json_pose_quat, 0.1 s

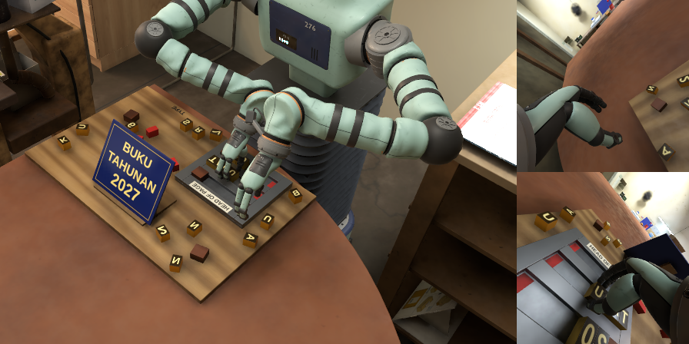R 385 38 788, 0 0 -100, 100 -1 0, 32, tips 13 17 105, 17 61 106, 4 61 105. L 552 224 957, -1 0 -100, -98 -20 1, 51, tips 13 -8 105, 18 -71 106, 3 -72 105. Base. Camera 1137 648 1771, -58 -41 -71, -64 76 9
{"right": {"position": [0.385, 0.038, 0.788], "rotation": [0.000, -0.710, -0.704, -0.002], "gripper": 0.032, "thumb": [0.013, 0.017, 0.105], "index": [0.017, 0.061, 0.106], "middle": [0.004, 0.061, 0.105]}, "left": {"position": [0.552, 0.224, 0.957], "rotation": [0.003, 0.773, -0.634, -0.004], "gripper": 0.051, "thumb": [0.013, -0.008, 0.105], "index": [0.018, -0.071, 0.106], "middle": [0.003, -0.072, 0.105]}, "base": [0.000, 0.000, 0.000]}

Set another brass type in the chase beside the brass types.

{"right": {"position": [0.385, 0.038, 0.798], "gripper": 0.043, "thumb": [0.013, 0.012, 0.105], "index": [0.017, 0.067, 0.106], "middle": [0.004, 0.067, 0.105]}, "left": {"position": [0.586, 0.194, 0.907], "rotation": [0.000, 0.805, -0.593, 0.000], "gripper": 0.038, "thumb": [0.013, -0.019, 0.104], "index": [0.018, -0.064, 0.105], "middle": [0.003, -0.067, 0.105]}}
